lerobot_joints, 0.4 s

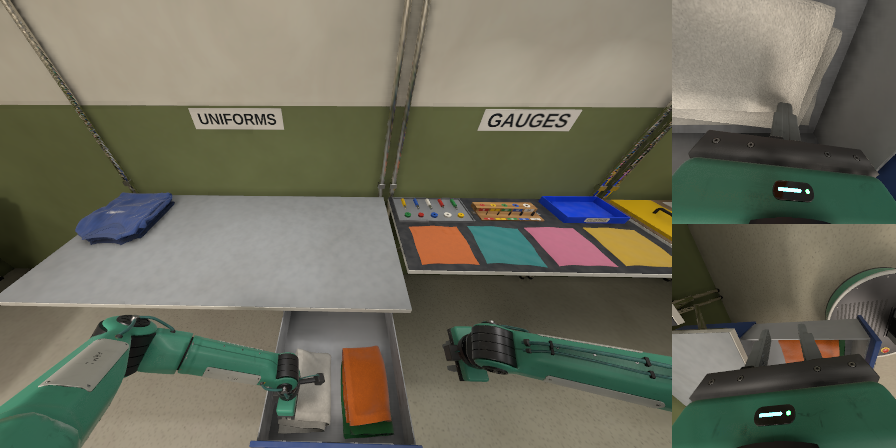R joints 46 72 -89 133 36 -66 -16, 375 -314 888, 25 -1 -97, -97 2 -25, 41. L joints 48 31 -113 96 -127 58 -9, 306 137 661, -19 0 -98, -98 2 19, 0. Torso joints 762. Base. Head 0 40. Camera 139 -1 1563, 77 0 -64, 0 -100 0
{"right_j1.pos": 46.3, "right_j2.pos": 72.1, "right_j3.pos": -89.2, "right_j4.pos": 132.8, "right_j5.pos": 35.7, "right_j6.pos": -66.1, "right_j7.pos": -15.9, "right_grip.pos": 37, "left_j1.pos": 47.9, "left_j2.pos": 30.9, "left_j3.pos": -113.3, "left_j4.pos": 96.4, "left_j5.pos": -126.7, "left_j6.pos": 58.1, "left_j7.pos": -9.0, "left_grip.pos": 0, "t1.pos": 762.2, "forward.pos": 0.0, "left.pos": 0.0, "turn_left.pos": 0.0, "pan.pos": 0.0, "tilt.pos": 39.9}

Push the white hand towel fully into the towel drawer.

{"right_j1.pos": 46.3, "right_j2.pos": 72.1, "right_j3.pos": -89.2, "right_j4.pos": 132.8, "right_j5.pos": 35.7, "right_j6.pos": -66.1, "right_j7.pos": -15.9, "right_grip.pos": 37, "left_j1.pos": 47.7, "left_j2.pos": 31.3, "left_j3.pos": -113.5, "left_j4.pos": 96.7, "left_j5.pos": -127.1, "left_j6.pos": 57.9, "left_j7.pos": -8.9, "left_grip.pos": 0, "t1.pos": 762.2, "forward.pos": 0.0, "left.pos": 0.0, "turn_left.pos": 0.0, "pan.pos": 0.0, "tilt.pos": 39.9}
